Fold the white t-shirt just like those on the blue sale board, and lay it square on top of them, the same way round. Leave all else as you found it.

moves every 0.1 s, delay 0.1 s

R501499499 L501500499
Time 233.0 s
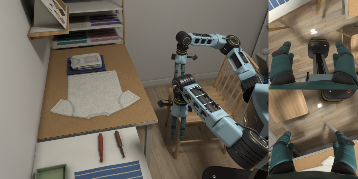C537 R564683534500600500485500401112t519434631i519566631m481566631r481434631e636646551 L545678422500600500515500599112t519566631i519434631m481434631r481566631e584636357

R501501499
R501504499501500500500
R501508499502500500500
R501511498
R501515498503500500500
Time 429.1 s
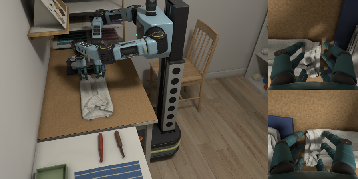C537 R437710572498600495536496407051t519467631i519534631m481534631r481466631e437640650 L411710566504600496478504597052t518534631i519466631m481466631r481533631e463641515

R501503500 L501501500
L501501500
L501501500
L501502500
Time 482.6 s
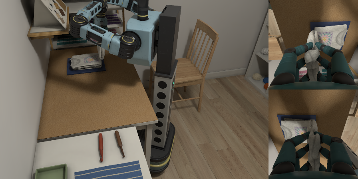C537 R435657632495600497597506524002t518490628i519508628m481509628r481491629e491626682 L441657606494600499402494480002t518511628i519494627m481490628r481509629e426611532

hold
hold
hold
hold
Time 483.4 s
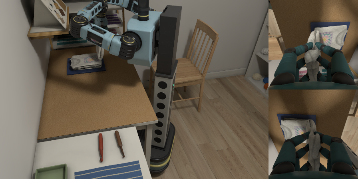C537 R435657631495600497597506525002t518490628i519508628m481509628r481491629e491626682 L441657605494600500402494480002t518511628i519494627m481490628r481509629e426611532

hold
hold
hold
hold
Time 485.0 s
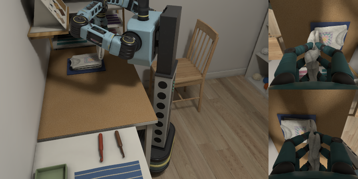C537 R435657631495600497597506525002t518490628i519508628m481509628r481491629e491626682 L441657605494600500402494480002t518511628i519494627m481490628r481509629e426611532

R505508496 L505508496
R506511495500499501500 L506512495
R506514495 L506515494
R504516494 L505517494
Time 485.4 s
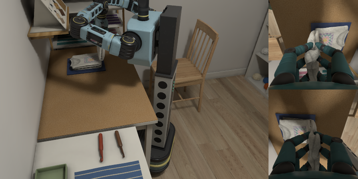C537 R436659631495600498596506526002t518490628i519508628m481509628r481491629e491627683 L442659605494600500402494480002t518511628i519494627m481490628r481509629e426612531

R503518494 L503517494
R500517494 L501517495500499500500
R498516495 L498516495
R495513496 L495513495
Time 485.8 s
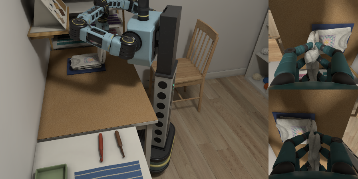C537 R437665629494600498596506526002t518490628i519508628m481509628r481491629e492629683 L443665603494600500402494480002t518511628i519494627m481490628r481509629e425614530

R492510496 L492510495500500501500
R488507496 L488507495
R485506495 L485506495
R482506494500500501500 L482506495
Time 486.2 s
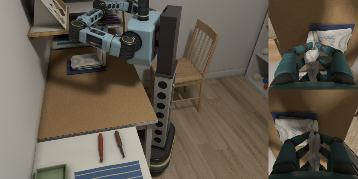C537 R434668628494600497596506526002t518490628i519508628m481509628r481491629e490630682 L441668602493600499402493479002t518511628i519494627m481491628r481509629e424616529

R481506494 L481507494
R481507494 L481508494
R481508494 L481509494
R481510494 L480509494500500501500
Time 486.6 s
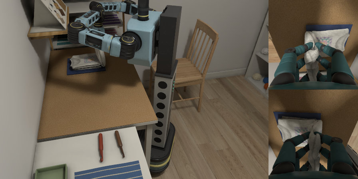C537 R428671627494600497596506526002t518490628i519508628m481509628r481491629e486631680 L435671601493600500402493479002t518511628i519494627m481491628r481509629e423617526

R480511494 L479511493
R480512494500500501500 L480512493
R480512494 L480513494
R481513494 L481512494
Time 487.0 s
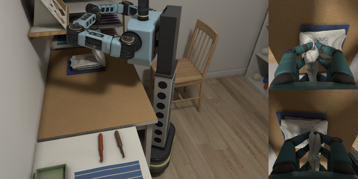C537 R421675625494600497596506526002t518490628i519508628m481509628r481491629e481633676 L428675599493600499402493479002t518511628i519494627m481491628r481509629e421620523

R481513494 L481513494500500501500
R482514494 L482513494
R482514494 L482514494
R482514494500500502500 L482514495
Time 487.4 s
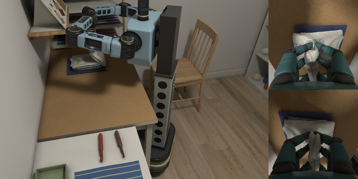C537 R416678624494600497596506526002t518490628i519508628m481509628r481491629e478634673 L422678597493600499402493479002t518511628i519494627m481491628r481509629e421621521

R482514495 L482515495
R483515495 L483515494500500501500
R484516495 L483516494
R482517494 L482517494
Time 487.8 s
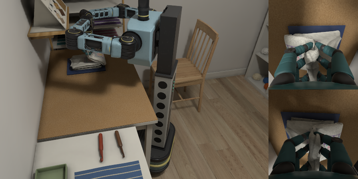C537 R410683622493600497596508526002t518490628i519508627m481509628r481491629e474636670 L417683596492600499402492479002t518511628i519494627m481491628r481509629e420624520

R481517493 L481519493
R480518493 L479520493
R480519493 L479520492
R481519494 L480520493
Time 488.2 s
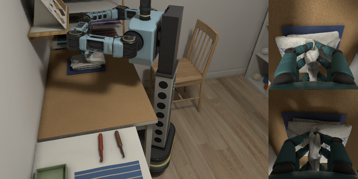C537 R406688621492600497596508526002t518490628i519508627m481509628r481491629e471638666 L413688595491600499403491479002t518511628i519494627m481491628r481509629e420626519

R495501498500500499500 L494502498
hold
hold
hold
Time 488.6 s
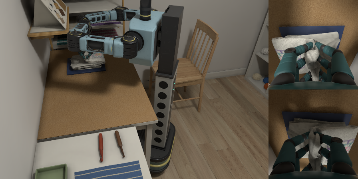C537 R405689621492600497596508526002t518490628i519508627m481509628r481491629e470639664 L412689595491600499403491479002t518511628i519494627m481491628r481509629e420627519

R496502499 L494502497500500499500
L496503498
L499504499
L502504499
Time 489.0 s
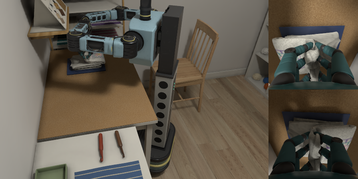C537 R405689621492600497596508527002t518490628i519508627m481509628r481491629e470638665 L413689595491600499402491480002t518511628i519494627m481491628r481509629e420627519

L504505499
L503504500
hold
L495501500
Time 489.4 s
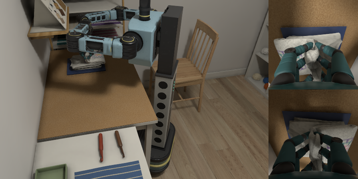C537 R404689620493600497596508527002t518490628i519508627m481509628r481491629e470638665 L414690595492600499402492479002t518511628i519494627m481491628r481509629e420627519

hold
hold
hold
B500500501
R495502501500501500500 L494500501500501500500 B498498503
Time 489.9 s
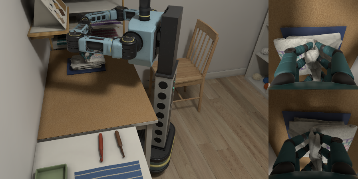C537 R405689620493600497596508527002t518490628i519508627m481509628r481491629e470638665 L414690595492600499402492480002t518511628i519494627m481491628r481509629e420627519

R494502502 L492500502 B496496506
R494501504500502500500 L491500503500502500500 B494493509
R494500505500503500500 L492500503500503500500 B492492512
R496498505500504501500 L493499504500504500500 B490490514
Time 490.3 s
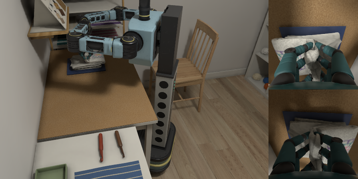C537 R403690620493600497596507527002t518490628i519508627m481509628r481491629e470638665 L413690595492600499403492479002t518511628i519494627m481491628r481509629e423627520

R496497506500504501500 L493498505500504501500 B490490515
R494498506501504501500 L491499505500504501500 B490489515
R492500507500504500500 L488500506500504500500 B490489515
R492500506500504500500 L488500505501504500500 B490490514
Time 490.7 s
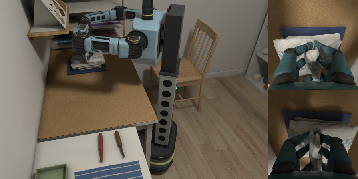C537 R404689620493600497596508527002t518490628i519508627m481509628r481491629e471638666 L414690595492600499403492479002t518511628i519494627m481491628r481509629e430627520

R494499506500504500500 L491499504 B492492512
R495499504 L494499503501503501500 B494494509
L495500502 B496495507
R497500501 L496500501
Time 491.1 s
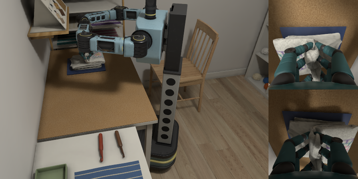C537 R404689620493600497596508527002t518490628i519508627m481509628r481491629e471638665 L413690595492600499403492479002t518511628i519494627m481491628r481509629e436628521

L498500500500501500500
hold
R501499499
hold
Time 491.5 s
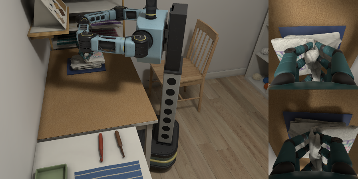C537 R403690620493600497596507527002t518490628i519508627m481509628r481491629e470638665 L413690595492600499402492480002t518511628i519494627m481491628r481509629e437628521

hold
hold
R501499499500501500500
hold
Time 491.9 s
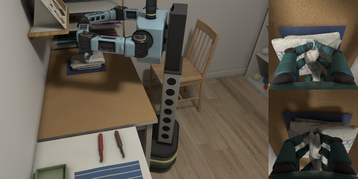C537 R403690620493600497596508527002t518490628i519508627m481509628r481491629e471638665 L413690595492600499402492480002t518511628i519494627m481491628r481509629e437628521

R501499499
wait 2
L500499499
R500500499500500501500 L499500499500500501500
R498500499 L497500498
R497501499500500502500 L494501498499500502500
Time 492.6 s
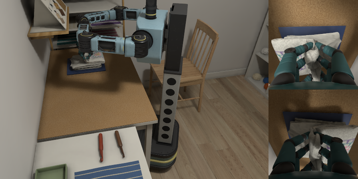C537 R403690620493600497596508526002t518490628i519508627m481509628r481491629e470638665 L412690595492600499402492480002t518511628i519494627m481491628r481509629e437628521

R496502499499500503500 L492501497499500503500
R495503499499500504500 L491502497499499504500
R495503499499500504500 L491503497499499504500
R495504498499500504500 L491503497499499504500
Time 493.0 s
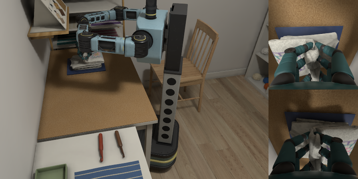C537 R402690620491599496596510526002t518490628i519508627m481509628r481491629e471638665 L410690594490599498403489479002t518511628i519494627m481491628r481509629e437628522

R494504498499500504500 L492504497499500504500
R494505498500500504500 L492505497500500504500t500480490
R495506498500500504500 L493506498500500504500
R495507498499500504500 L493507497
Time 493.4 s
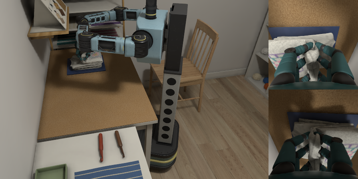C537 R400692620487599495595514526002t518490628i519508627m481509628r481491629e471639665 L407692594486599497403485479002t518511628i519494627m481491628r481509629e437628522

R496508498499500504500 L494508498499500503500
R496508499 L495507498499500503500
R497506499t500520490 L496506498
R498504499500500502500 L498504498
